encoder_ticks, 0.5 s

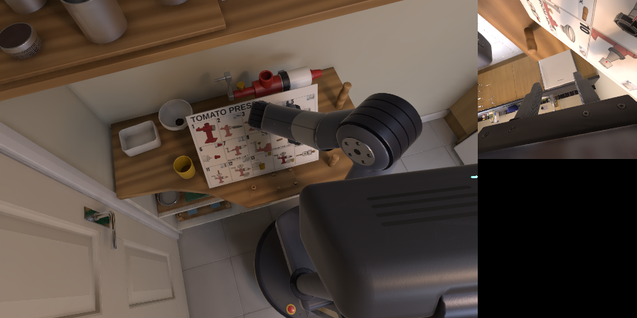R joints -28 19 108 -41 84 138, 355 -6 205, -1 -76 -66, 100 -4 3, 54. Torso joints 570. Base. Camera -21 281 974, 41 -4 -91, -25 -97 -7
1724,2263,3282,1577,3005,3621,54,570,0,0,2048

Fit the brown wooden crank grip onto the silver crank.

1745,2316,3483,1529,2763,3754,54,570,0,0,2048
